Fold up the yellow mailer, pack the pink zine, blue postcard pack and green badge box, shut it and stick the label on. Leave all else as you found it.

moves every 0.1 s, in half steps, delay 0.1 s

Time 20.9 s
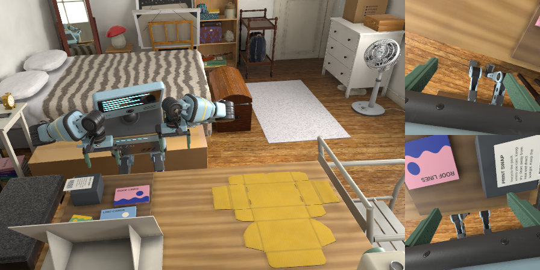C532 R384707522500600500401500483110e315681543 L459709551501600500401501484110e517684592

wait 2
R500502500 L500502500
Re497496501 Le502496501
hold
Re497490501 Le502488504
Re496488500 Le504486505
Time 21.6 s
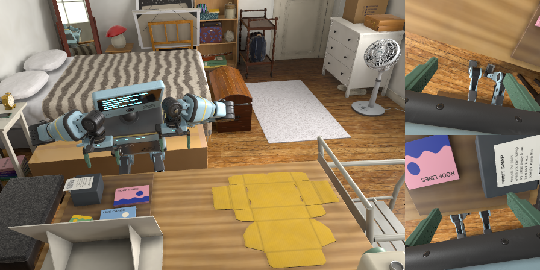C532 R384707522500600500401500483110e315680543 L459709551501600500401500484110e517684592

hold
R500504500e495486501 Le503486507
Re493482503 Le505480508
Re493476503 Le504476509
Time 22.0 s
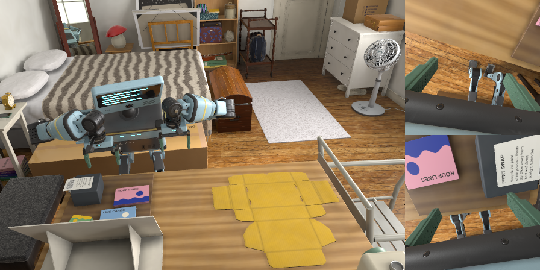C532 R384708522500600500401500483110e314678543 L459709551501600500401501484110e518681593

Re495482501 L499504502e503480507
Re493480503 Le505478508
R500502500e493478503 Le505476508
Re493476503 Le505474508
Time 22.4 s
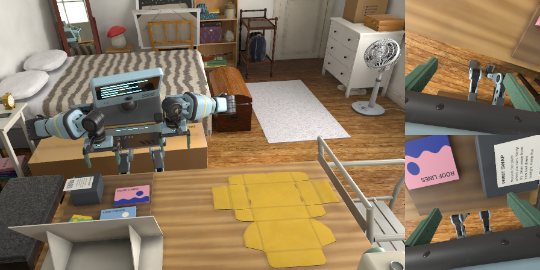C532 R384708522500600500401500483110e313673544 L459709551501600500401501484110e518676595

Re495476504 Le503474507
Re496478502 Le503476507
Re496480502 Le503478507
Re496480502 L499500502e502480504
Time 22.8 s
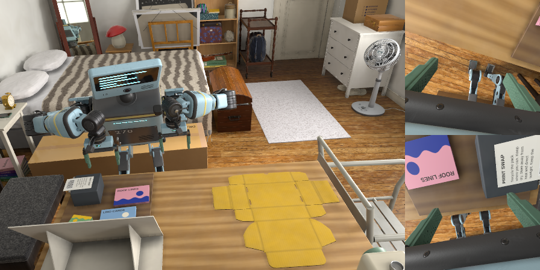C532 R384708522500600500401500483110e312667545 L459709551501600500401501484110e519669597

Re496482502 Le502480504
R500500500e496480502 Le502478504
Re497480501 Le502478504
Re496476502 Le502474504
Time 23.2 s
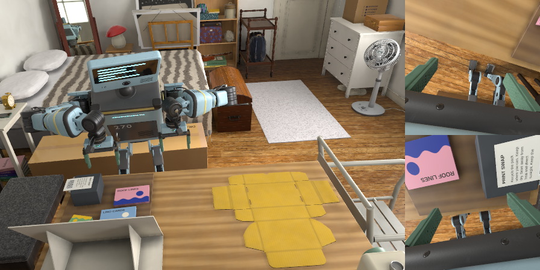C532 R384708522500600500401500483110e311663545 L459709551501600500401501484110e520665597

R499502502e497476501 Le502474504
Re499476502 Le502472504
Re499476502 L500500500e502472504
Re499474502 Le501472503
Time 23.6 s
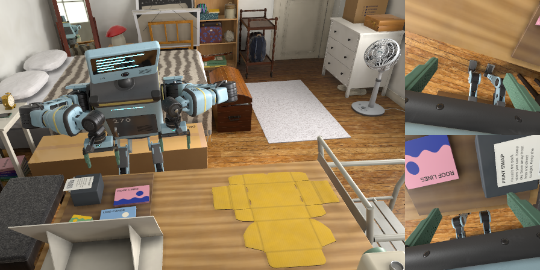C532 R384708522500600500401500484110e310657546 L459709551501600500401501484110e520659598

Re501474503 Le501472503
Re501476503 L499500502e501474503
Re501480503 Le502476501
R500498500e501476503 L500498500e499474502
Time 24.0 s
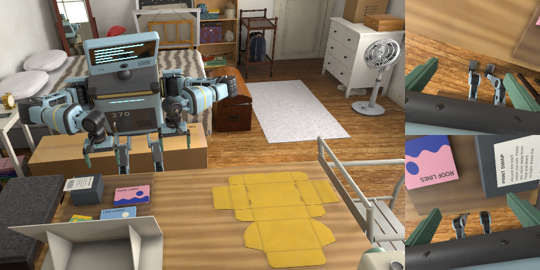C532 R384708522500600500401500484110e311652546 L459709551501600500401501484110e520653598

Re501476503 Le499474502
Re501480503 Le499478502
R500498500e502482504 Le499480502
Re501486503 L499500502
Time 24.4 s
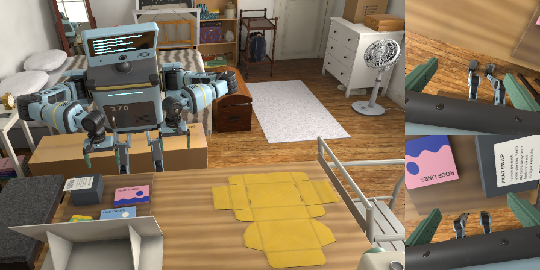C532 R384708522500600500401500483110e311648547 L459709551501600500401501484110e519648598

R500496500 Le499484502
hold
Re501488503 L501494498e501486503
R500498500 Le499488502
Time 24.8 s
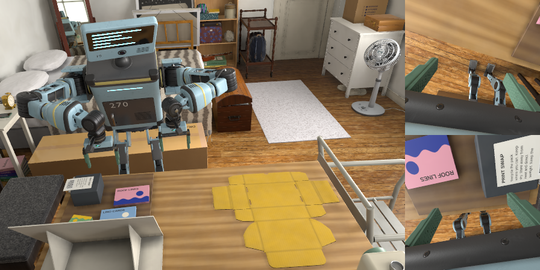C532 R384708522500600500401500484110e311646547 L459709551501600500401501484110e519646598

hold
hold
hold
hold
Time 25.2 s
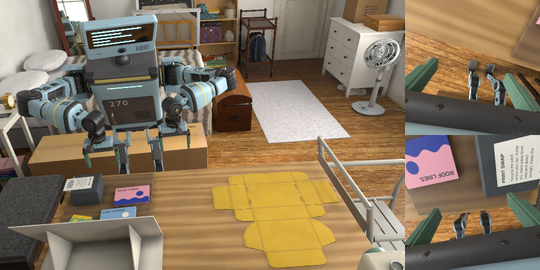C532 R384708522500600500401500484110e311645547 L459709551501600500401501484110e519645599

hold
hold
B500501500
B500503500
B500506499
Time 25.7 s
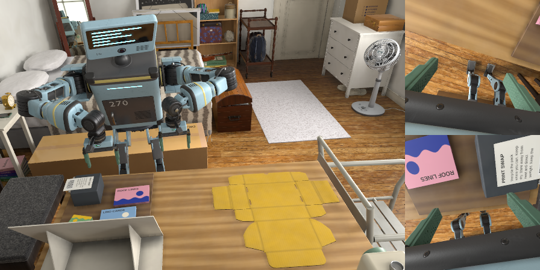C532 R384708522500600500401500484110e312645547 L460709551501600500401501484110e519645599

B500509499
B499512499
B499514499
B499517498
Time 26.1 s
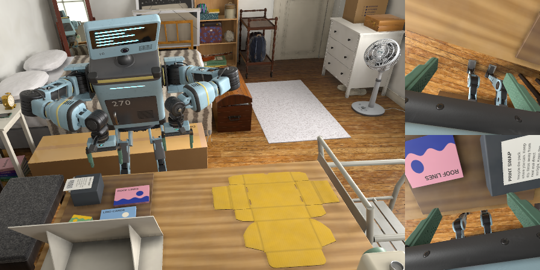C532 R389708523500600500401500484110e316645549 L464709552501600500401501484110e524645599

B499520498
B499523497
B499525497
B499527497
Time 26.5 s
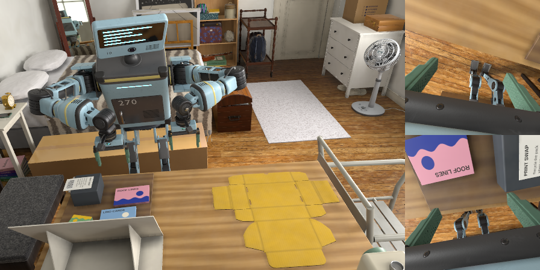C532 R397707525500600500401500485110e324645551 L473709553501600500401501485110e533645600

B499529497
L500500500 B499531497
B498533497
B498534497
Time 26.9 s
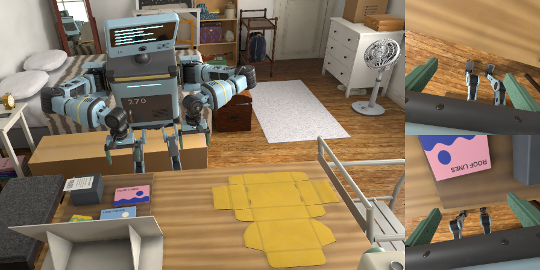C532 R407707527500600500401500485110e333645553 L483709554501600500401501485110e542645601

B499536496
B499537496
B498538496
B498539496
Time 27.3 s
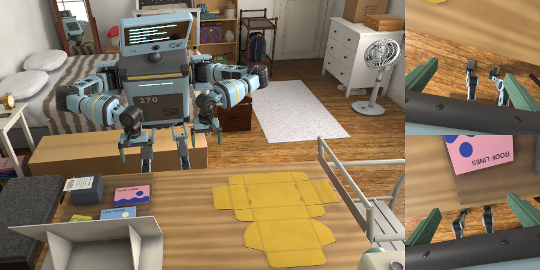C532 R421708530500600500401500487110e347645557 L497709556501600500401501487110e556645602

B498539496
B498540496
B499540496
B499540496
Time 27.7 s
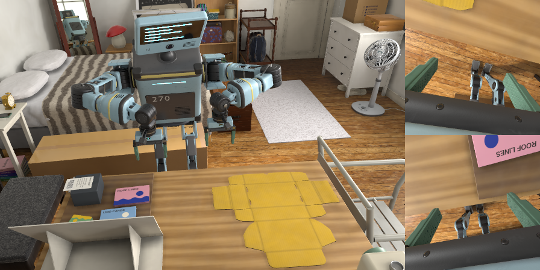C532 R438707533500600500401500488110e367645562 L515709559501600500401501488110e576645604

B498540496
B498540495
B498539496
B498538496
